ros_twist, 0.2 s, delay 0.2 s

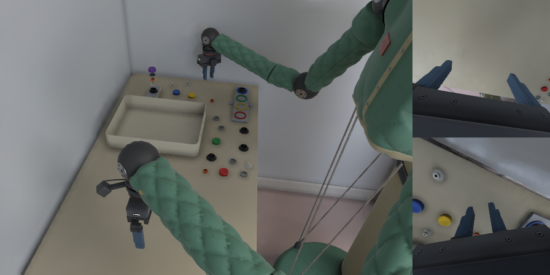R 673 -686 867, 0 1 -100, -80 -60 0, 28. L 716 368 1075, 0 0 -100, 0 -100 0, 110. Base. Camera 543 867 1803, 6 -75 -65, -99 -12 4

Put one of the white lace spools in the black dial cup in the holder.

right_twist: {linear: {x: 0.138, y: -0.019, z: -0.008}, angular: {x: 0.03, y: 0.02, z: -0.70}}
right_gripper: {position: 0.028}
left_twist: {linear: {x: 0.000, y: 0.002, z: -0.001}, angular: {x: 0.00, y: 0.00, z: 0.00}}
left_gripper: {position: 0.110}
cmd_vel: {linear: {x: 0.000, y: 0.000}, angular: {z: 0.00}}
